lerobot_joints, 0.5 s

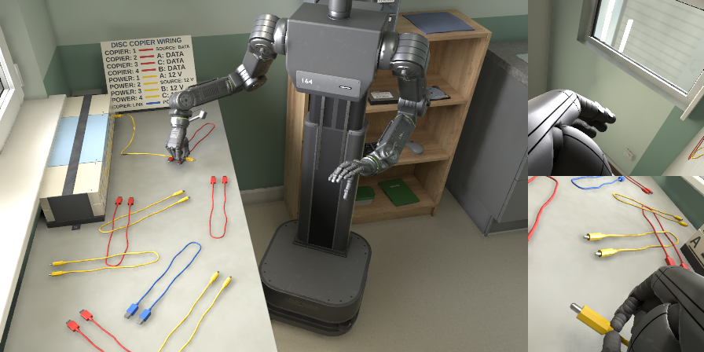R joints -40 19 45 113 67 -65 -28, 250 -443 833, 1 21 -98, 100 -5 0, 0, tips 15 31 90, 16 43 91, 5 37 55, -8 34 49, -18 33 44. L joints -44 9 -6 128 -52 22 41, 336 105 936, 82 -28 -49, -37 40 -84, 81, tips 13 10 103, 18 -89 104, 3 -90 105, -11 -90 102, -24 -88 86. Torso joints 785. Base. Camera 1383 248 1783, -74 -26 -62, -34 94 1
{"right_j1.pos": -39.5, "right_j2.pos": 18.9, "right_j3.pos": 45.3, "right_j4.pos": 113.4, "right_j5.pos": 66.7, "right_j6.pos": -64.7, "right_j7.pos": -28.3, "right_grip.pos": 0, "right_thumb_x.pos": 14.8, "right_thumb_y.pos": 30.6, "right_thumb_z.pos": 90.2, "right_index_x.pos": 16.0, "right_index_y.pos": 42.9, "right_index_z.pos": 91.4, "right_middle_x.pos": 5.4, "right_middle_y.pos": 36.6, "right_middle_z.pos": 54.6, "right_ring_x.pos": -7.8, "right_ring_y.pos": 33.5, "right_ring_z.pos": 48.7, "right_little_x.pos": -17.7, "right_little_y.pos": 33.0, "right_little_z.pos": 44.0, "left_j1.pos": -44.0, "left_j2.pos": 8.6, "left_j3.pos": -6.1, "left_j4.pos": 128.1, "left_j5.pos": -52.3, "left_j6.pos": 21.8, "left_j7.pos": 40.8, "left_grip.pos": 100, "left_thumb_x.pos": 12.7, "left_thumb_y.pos": 10.4, "left_thumb_z.pos": 103.3, "left_index_x.pos": 17.7, "left_index_y.pos": -89.1, "left_index_z.pos": 104.2, "left_middle_x.pos": 3.3, "left_middle_y.pos": -89.6, "left_middle_z.pos": 105.2, "left_ring_x.pos": -10.5, "left_ring_y.pos": -90.1, "left_ring_z.pos": 102.1, "left_little_x.pos": -23.6, "left_little_y.pos": -87.9, "left_little_z.pos": 85.7, "t1.pos": 785.2, "forward.pos": 0.0, "left.pos": 0.0, "turn_left.pos": 0.0}

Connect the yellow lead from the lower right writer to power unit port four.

{"right_j1.pos": -39.7, "right_j2.pos": 17.3, "right_j3.pos": 46.7, "right_j4.pos": 115.5, "right_j5.pos": 64.2, "right_j6.pos": -64.0, "right_j7.pos": -23.9, "right_grip.pos": 0, "right_thumb_x.pos": 16.8, "right_thumb_y.pos": 48.6, "right_thumb_z.pos": 79.3, "right_index_x.pos": 20.0, "right_index_y.pos": 27.4, "right_index_z.pos": 79.4, "right_middle_x.pos": 5.4, "right_middle_y.pos": 37.1, "right_middle_z.pos": 53.6, "right_ring_x.pos": -8.6, "right_ring_y.pos": 35.4, "right_ring_z.pos": 46.9, "right_little_x.pos": -18.0, "right_little_y.pos": 35.0, "right_little_z.pos": 42.3, "left_j1.pos": -44.0, "left_j2.pos": 8.6, "left_j3.pos": -6.0, "left_j4.pos": 128.1, "left_j5.pos": -52.2, "left_j6.pos": 21.8, "left_j7.pos": 40.8, "left_grip.pos": 100, "left_thumb_x.pos": 12.7, "left_thumb_y.pos": 10.4, "left_thumb_z.pos": 103.3, "left_index_x.pos": 17.7, "left_index_y.pos": -89.1, "left_index_z.pos": 104.2, "left_middle_x.pos": 3.3, "left_middle_y.pos": -89.6, "left_middle_z.pos": 105.2, "left_ring_x.pos": -10.5, "left_ring_y.pos": -90.1, "left_ring_z.pos": 102.1, "left_little_x.pos": -23.7, "left_little_y.pos": -87.9, "left_little_z.pos": 85.7, "t1.pos": 785.3, "forward.pos": 0.0, "left.pos": -0.1, "turn_left.pos": 0.0}
